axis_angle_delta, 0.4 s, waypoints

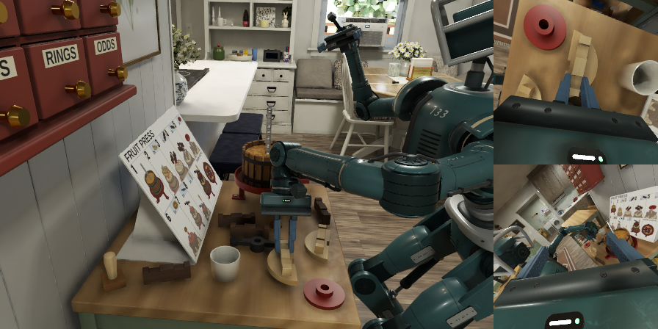R 326 -323 446, 30 95 -7, 86 -30 -41, 110. L 482 271 51, -3 40 -91, 100 7 0, 19. Base. Camera 520 965 550, 7 -92 -40, -100 -8 2

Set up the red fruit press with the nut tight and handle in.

right position: 0.0 0.0 0.0
left position: -0.5 -3.3 4.9; rotation: 0.00 0.00 -1.00 24.1; gripper: 0.0
base: 0.0 0.0 0.0
